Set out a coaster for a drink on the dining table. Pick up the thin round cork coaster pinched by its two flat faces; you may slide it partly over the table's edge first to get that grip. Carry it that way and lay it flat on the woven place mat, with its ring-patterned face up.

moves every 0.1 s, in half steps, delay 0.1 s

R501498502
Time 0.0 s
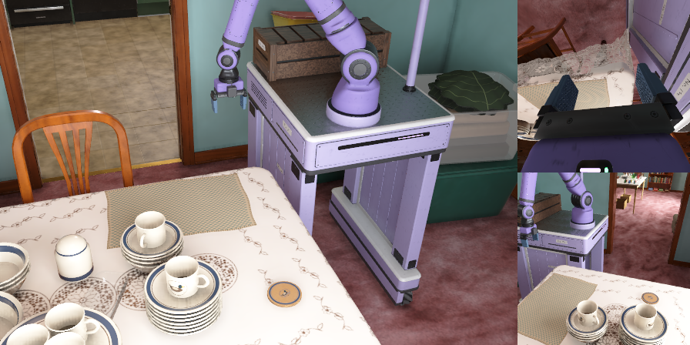C533 R476739721500600500594500533094e516593717

R505500490498498501500
R508502469497498503496
R512506446496496506500
R515508424495492508496
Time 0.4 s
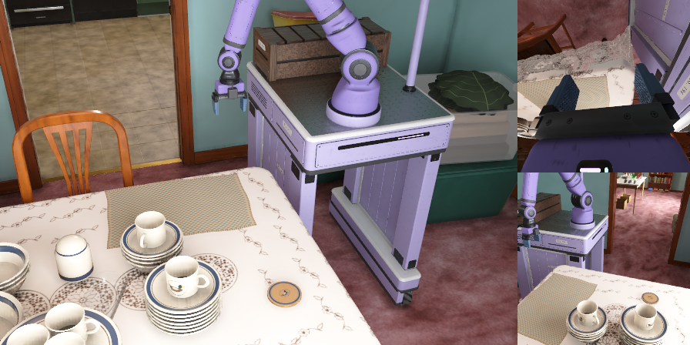C533 R477740714498600498594503534090e516593715

R518510408491492512500
R519512401491492512497
R521512399491490512500
R521510399490490512497
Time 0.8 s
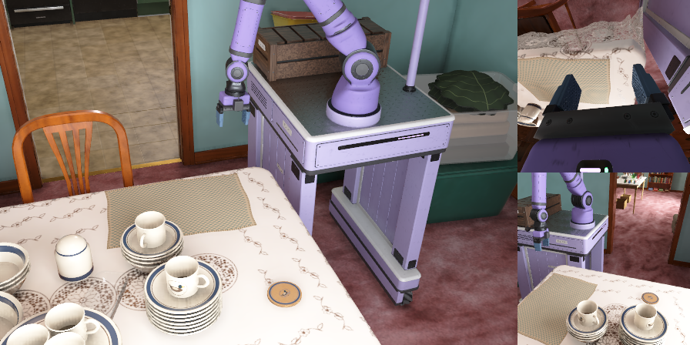C533 R481743693490599492591513541083e515593707

R521510399489492510500
R520510397491490510497
R522510396491490512500
R521510399490492512496
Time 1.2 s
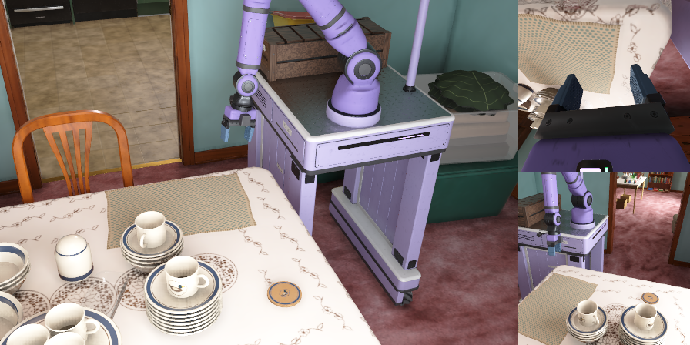C533 R485746667481597484586524546073e514596695

R522510398490490512500e494516443
R521510399491490512497e497518439
R522510398491492512500
R522510396490492512497
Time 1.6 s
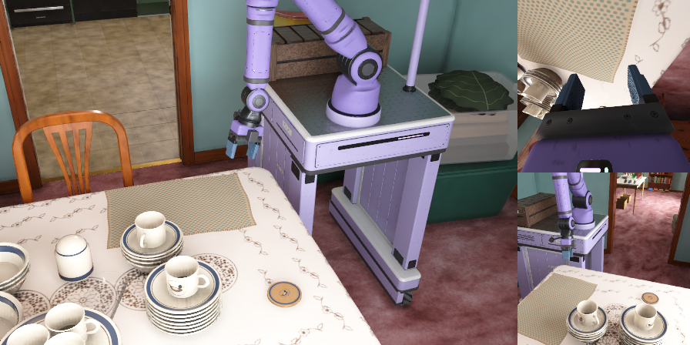C533 R489748648475594477580533549070e514600681

R521510399489490510500
R521508401491490510497
R521508399491490512500e512524434
R522508398491490512496e512526434
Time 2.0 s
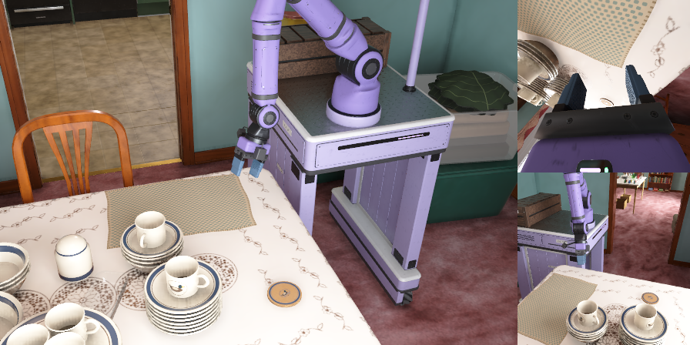C533 R493751625469590469574543552064e516604666

R521508399491492512500e516526434
R522508398490492512497
R523508400490490512500
R522508398491490512497
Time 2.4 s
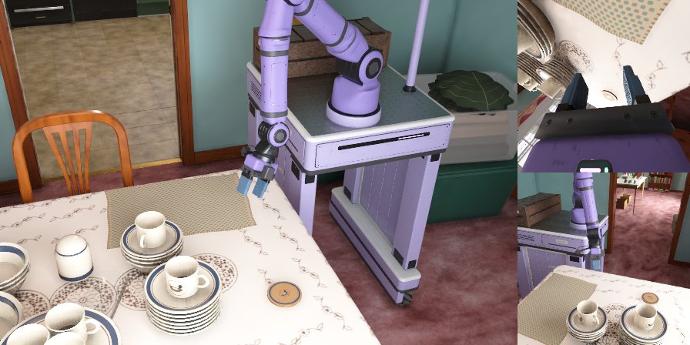C533 R497753602464585461566553554057e520610651

R522508398491490512500e522532439
R521508401489490510496
R521508401491492510500
R521508401491492512497
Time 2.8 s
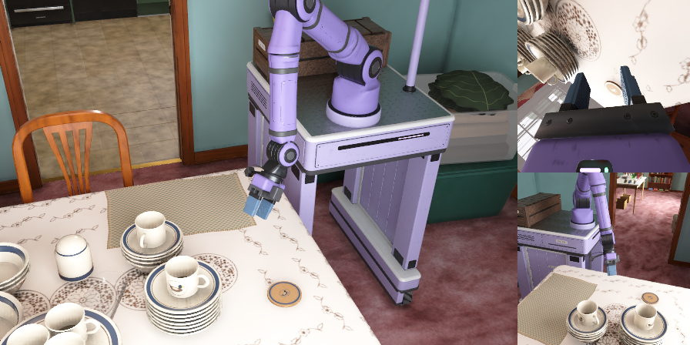C533 R502756580460579453557561555050e526618637

R521506401490490512500e528538447
R522506403490490512497e523540451
R522506398491492512500e528542449
R523508400491492512497
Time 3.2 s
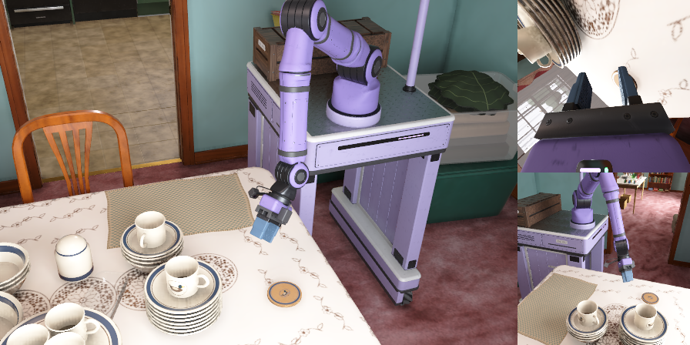C533 R507758554457571445547570554041e533626626

R522510403491490512500
R520512408491492510500e527548456
R517518419492494507500e520552461
R516528432496496506500e519554463
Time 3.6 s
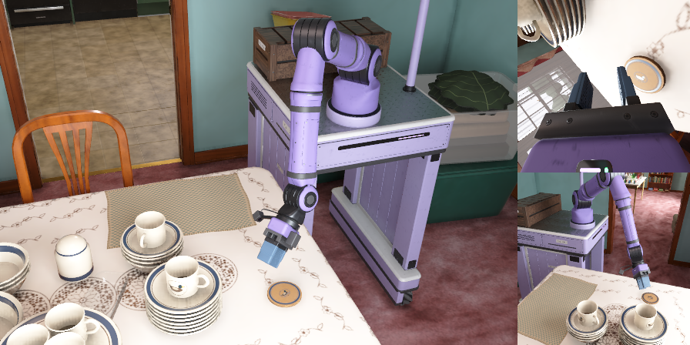C533 R510762537455566439539576552041e539637616

R514530450497496503500e514548469
R507526472e508536480
R502516489e504524488
R501504497e501510496
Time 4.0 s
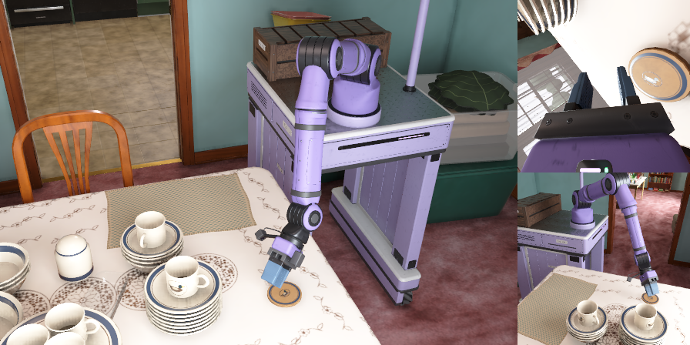C533 R512768528456564438537577552041e541645611

Re500502500
hold
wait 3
R501494504
hold
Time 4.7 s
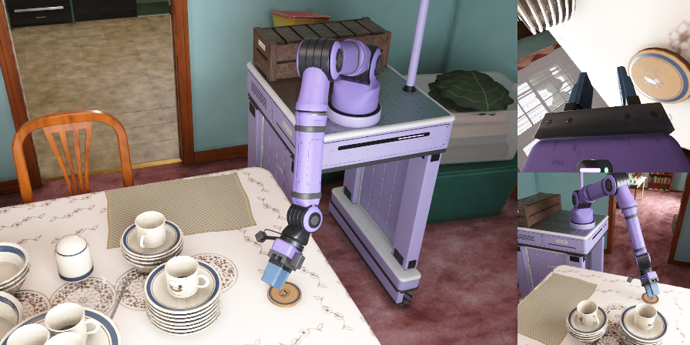C533 R512768528456564438537577552041e541645611

R501494504
hold
hold
R505514507
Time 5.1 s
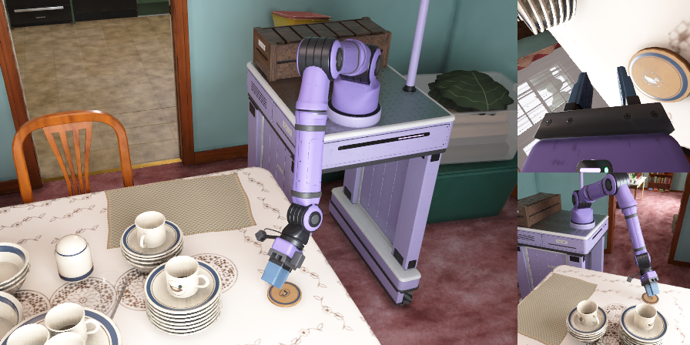C533 R512767529456564438537577552041e542644611

R510532511
R510536509e495530491
R507530506e493528492
R501524504e495524493
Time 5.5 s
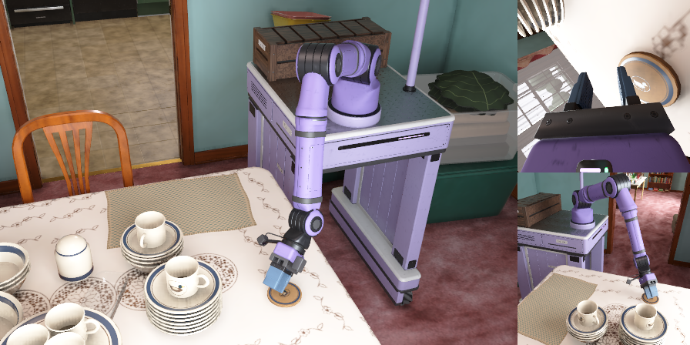C533 R513775530456564438537577552041e540650609

R505516502e498518494
R518512508e504508494
R535512515e512502493
R552510519e519498493
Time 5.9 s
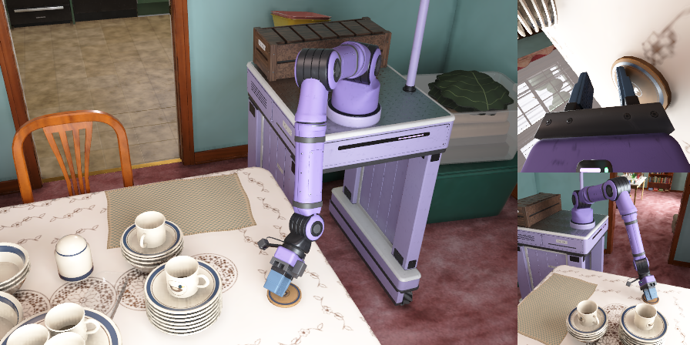C533 R517776531455564437537577552039e542650608

R557512522e521498492
R558512524e521500492
R562512524e523500492
R564512523e524500491
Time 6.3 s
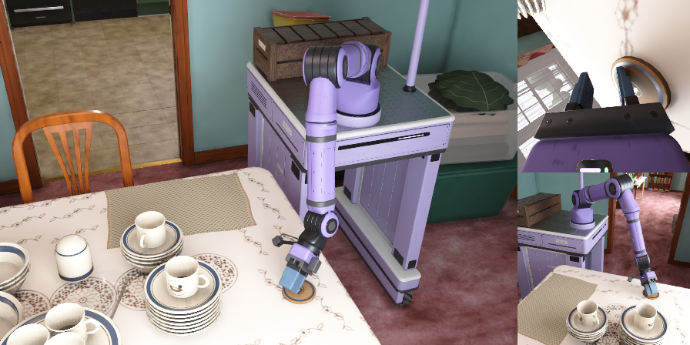C533 R526776535455563437536577552039e547648607

R564512523e524500491
R563512526e524500491
R563512526e526502490
R562512524e526502490
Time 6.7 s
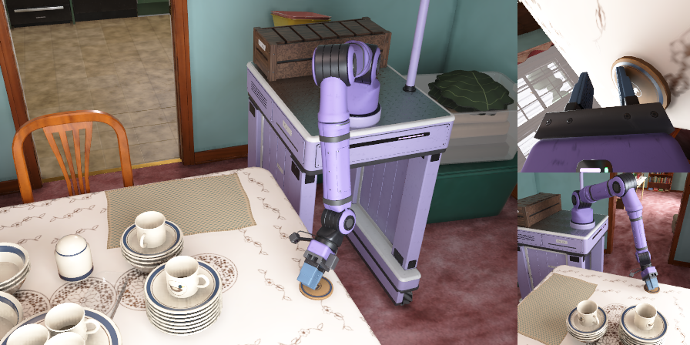C533 R538776539454563437536578552038e553647606

R560512523e524504491
R547512519e519506493
R538508516e513504495
R524494513e509492501
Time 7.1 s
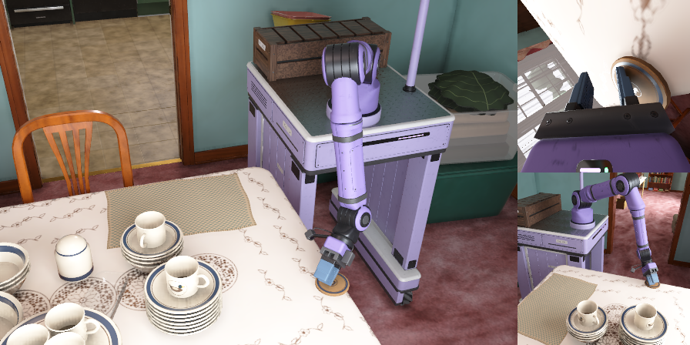C533 R549776542454563437536578552039e558646605

R519478510499502498500e510480505
R528474511491510505500e529488498
R545482518486516514500e550508486
R555492522481518518500
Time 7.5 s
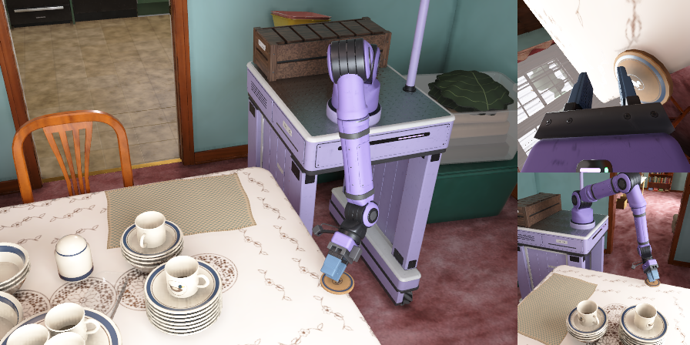C533 R556772545448558437536582545041e565644604

R556498524479520518500
R558502524479522518500
R555502522480522520500e571548478
R544504520482522521500e561554482
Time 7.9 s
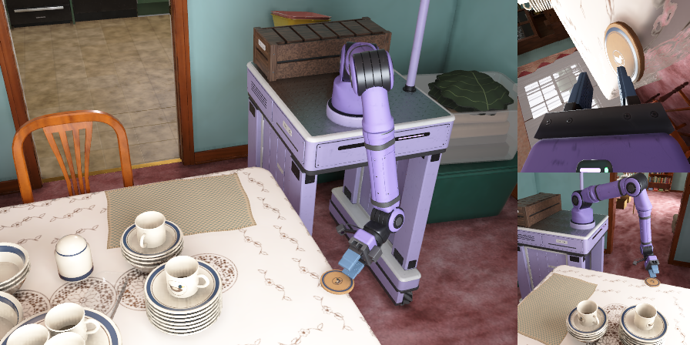C533 R566773549433542438530591529041e580653599

R530510517482522521500
R517516513484524521500
R507520508486524520500
R500520506487524522500
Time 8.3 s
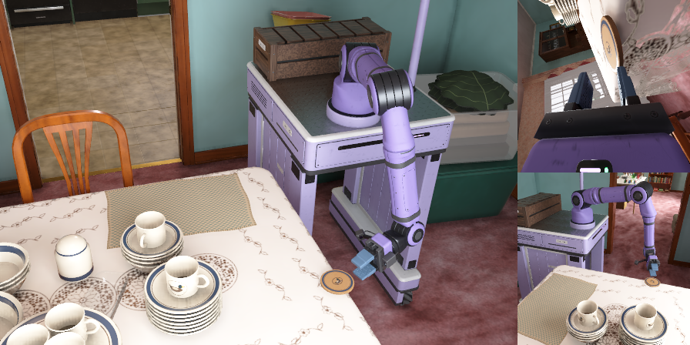C533 R572776552418523447519597513041e590666596

R496522506489526521500
R496522506490524519500
R496518506491520516500
R497512503492514514500
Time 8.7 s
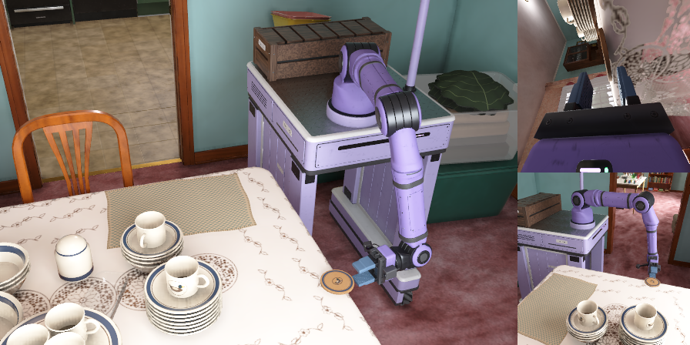C533 R571781553408506462505600503041e596679595

R499506503495508508500
R501502502497504503500
hold
hold
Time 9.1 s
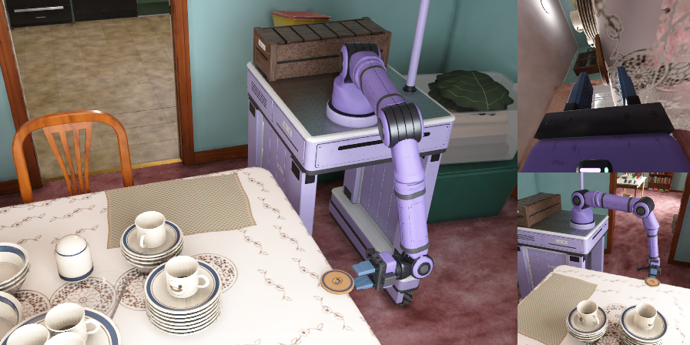C533 R571782553406500467500600500041e597683594

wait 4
R500498500
hold
hold
hold
R491496499e487502498
R482496496
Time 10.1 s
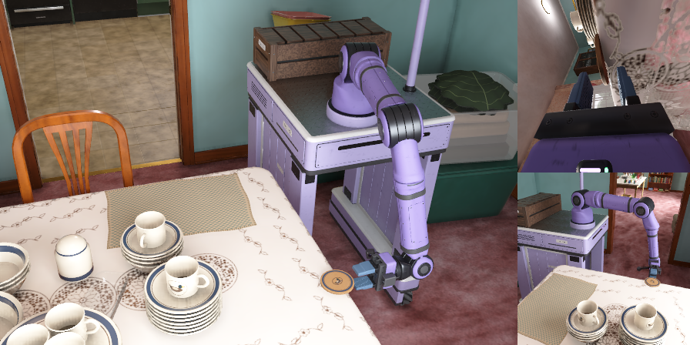C533 R570782553406500467500600500041e596683594

R477496496
R477494496
R480494497
R486496497
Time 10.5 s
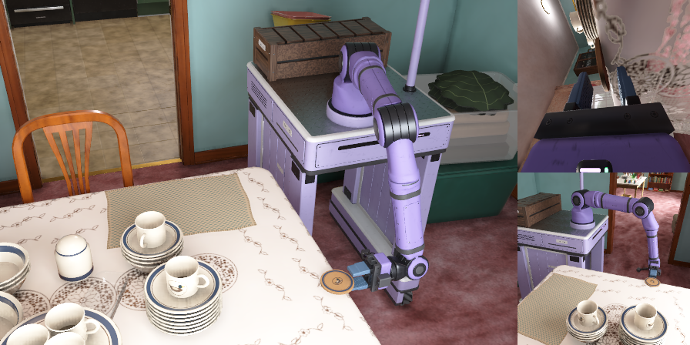C533 R566782552406500467500600500041e593683594

R493498498
hold
hold
R501496502500500500460
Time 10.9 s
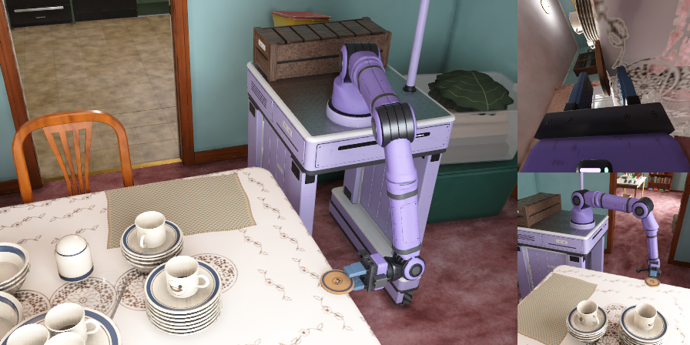C533 R564782551406500467500600500041e592683594

hold
hold
hold
hold
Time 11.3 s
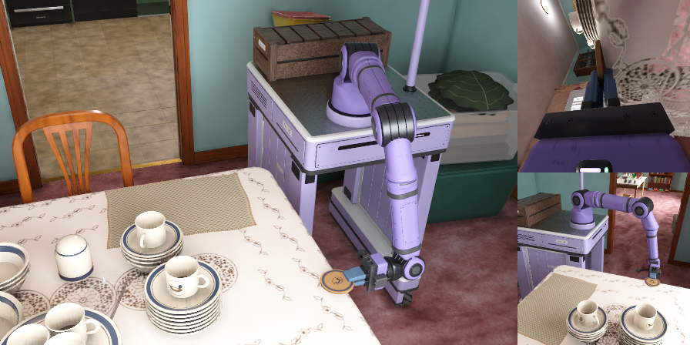C533 R564782551406500467500600500006e592683594

hold
R501490502
R501476502
R501464502
R499454503
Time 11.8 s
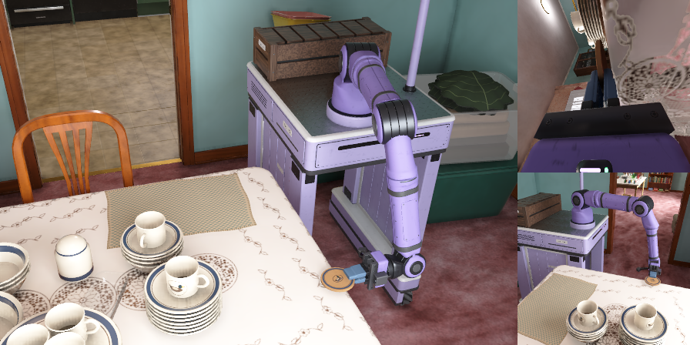C533 R565777551406500467500600500006e592678594

R499456503
R501466502
R501480502
R501490502
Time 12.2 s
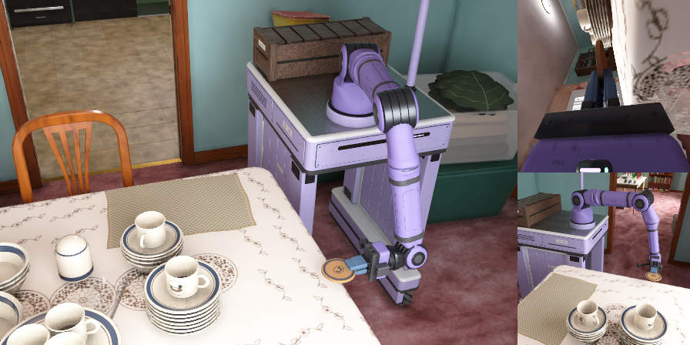C533 R564771551406500467500600500006e592672595

hold
hold
hold
R488482509501500497500
R475466518502500495500e470458505
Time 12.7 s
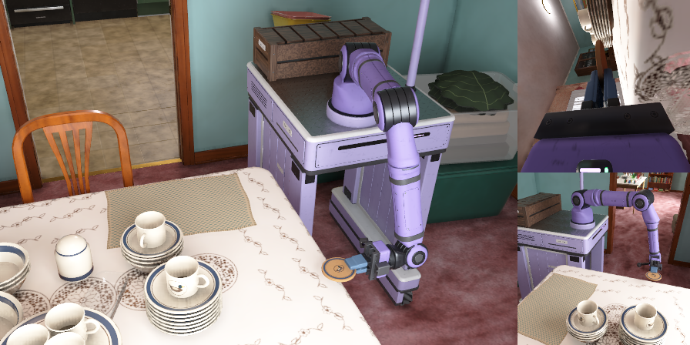C533 R563768552406501467501600501006e592670595

R455452529504500492500
R442452538503500490500
R427464550502502489500
R416480556505502490500e435452515
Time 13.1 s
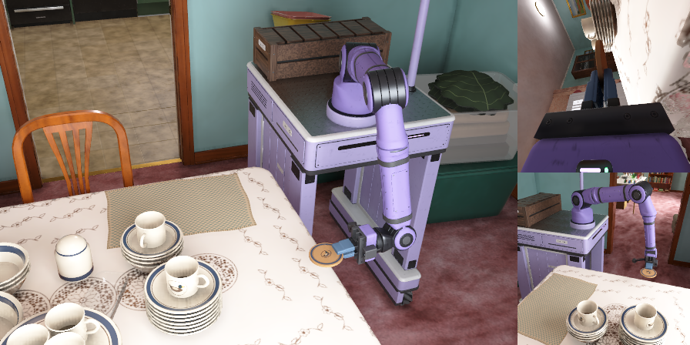C533 R549760561406510467509600503006e581656598

R412494558503500490500e433468516
R411498558503500490500e437474514
R411500560503500490500e438476516
R411500560503500490500e437478519
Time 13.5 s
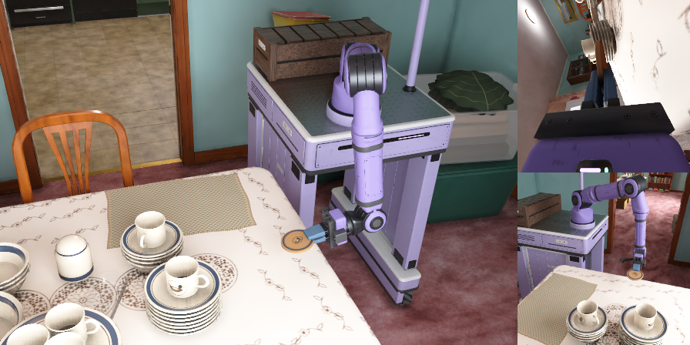C533 R532760572407516467515599505006e567649602

R411500558504500492500e437480521
R411500558504500492500e436482523
R411500560503500490500e435482526
R411500560503500490500e436482528
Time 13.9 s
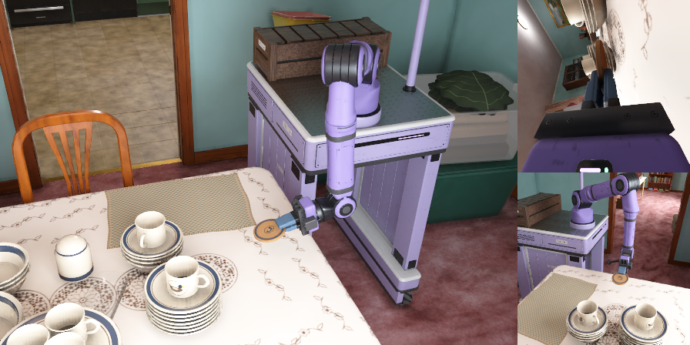C533 R512761585408523468522597508006e553645607

R413500559503502490500e436484530
R413498559504502492500e437484532
R409498561504500492500e435484537
R411500558503500490500e435486539
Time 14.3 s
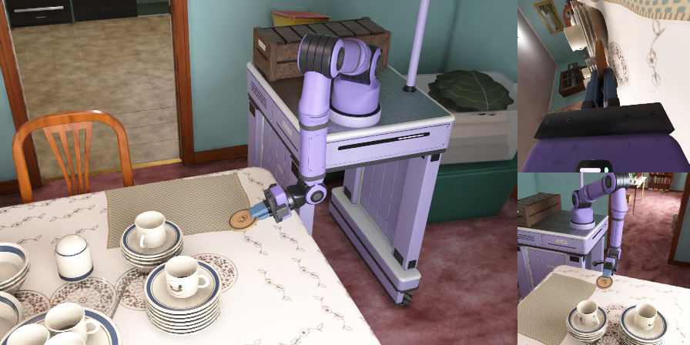C533 R490761599410531469529595510006e539642614

R411500560503500490500e436486540
R411498560503500490500e439488542
R409498561503500490500e438488546
R411498560503500490500e439488548
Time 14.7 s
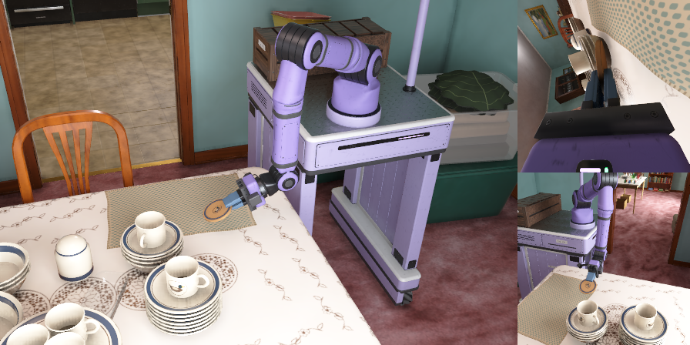C533 R471762612413539470536592513006e525639623

R413498559504500492500e441490549
R413500559504500492500
R417504558504500492500
R421506557504500492500
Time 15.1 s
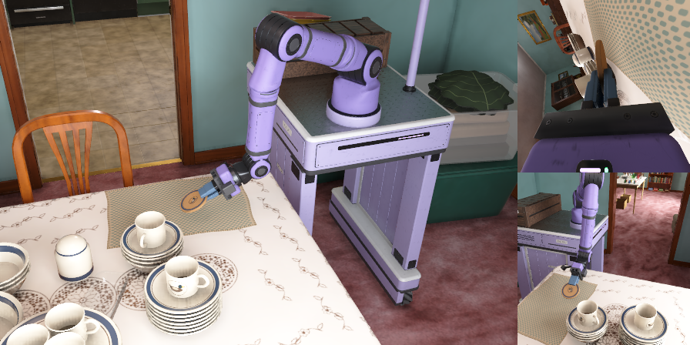C533 R452763624415545471542589515006e513638633

R434516547502500493500e451514539
R446526539e454526532
R463534526
R475534520
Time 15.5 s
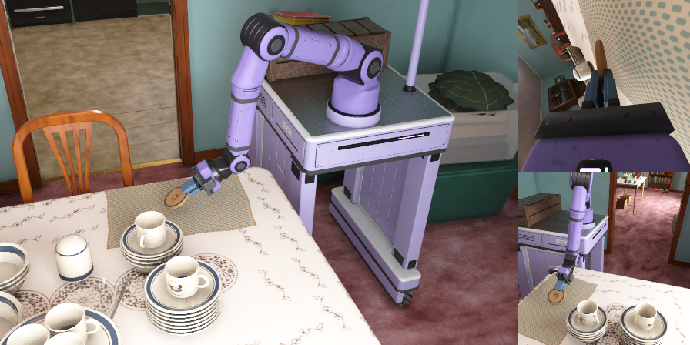C533 R441770631416547471544588516006e504643640

R488526509
R498516505
R501506502
hold
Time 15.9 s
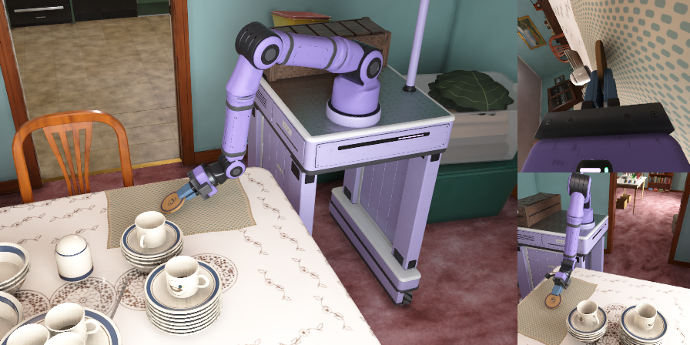C533 R440773632416547471544588515006e502648639

hold
hold
R501498502
R501498502500500500515
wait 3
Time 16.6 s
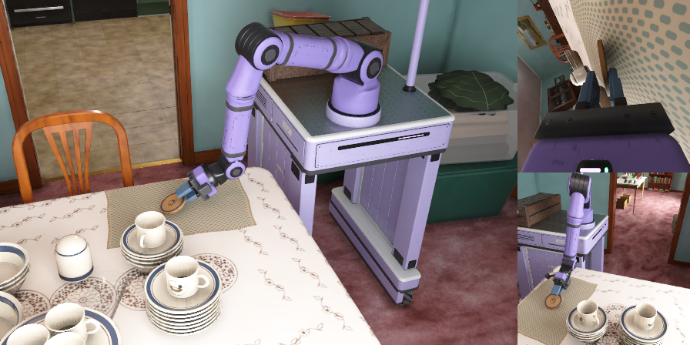C533 R440773632416547471544588516021e502648639

R501498502500500500519
hold
hold
hold
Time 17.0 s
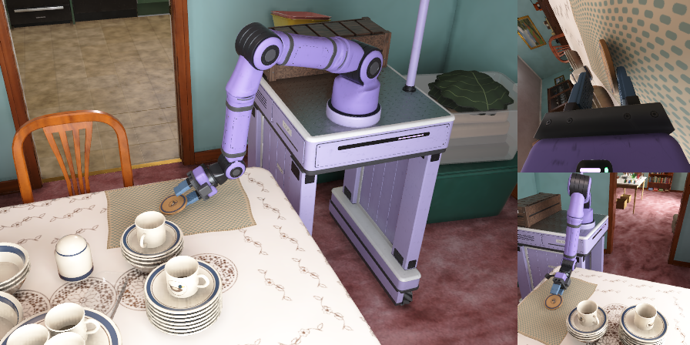C533 R440773631416547471544588516040e502648639

R501496504500500500515
hold
hold
hold
